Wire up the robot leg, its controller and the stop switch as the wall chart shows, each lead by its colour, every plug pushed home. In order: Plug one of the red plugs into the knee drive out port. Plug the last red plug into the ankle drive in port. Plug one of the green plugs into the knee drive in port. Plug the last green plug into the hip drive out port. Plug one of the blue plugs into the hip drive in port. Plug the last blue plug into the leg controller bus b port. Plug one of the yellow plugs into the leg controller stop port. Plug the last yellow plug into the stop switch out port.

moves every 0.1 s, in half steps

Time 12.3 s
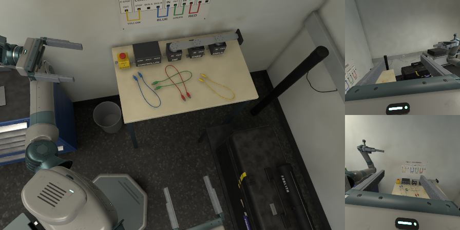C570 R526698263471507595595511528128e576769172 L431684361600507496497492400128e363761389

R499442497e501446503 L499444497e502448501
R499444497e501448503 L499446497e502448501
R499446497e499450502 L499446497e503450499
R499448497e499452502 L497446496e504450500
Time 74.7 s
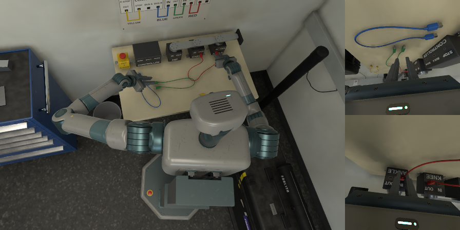C570 R601841487482561577403500477015e643807355 L493833426562567541445500583024e397773335

R499498518
R499498522
R497498526
R497498526
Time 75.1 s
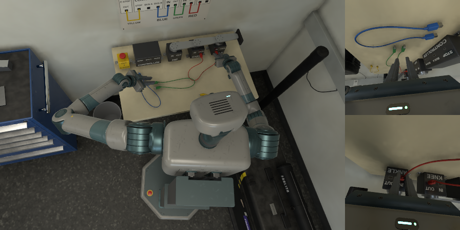C570 R601841488481561577403500477015e642807357 L493833426562567541445500583024e397773335

R502500501500500500500
R503498499
hold
hold
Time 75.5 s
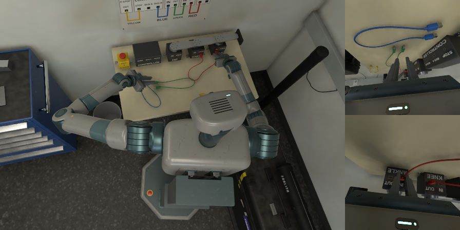C570 R601841488481561577403500477015e643807356 L493833427562567541445500583024e397773335

hold
hold
R501498498
hold
hold
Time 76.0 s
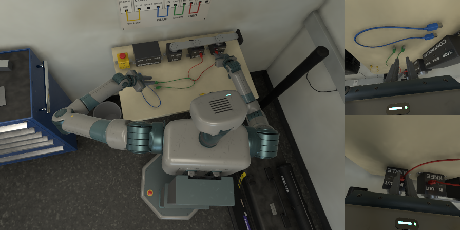C570 R601841488481561577403500477015e643807356 L493833427562567541445500583024e397773335

hold
R502498497500500500513 L503502499500506500500
L503508504500516500500
L505520512500530500500
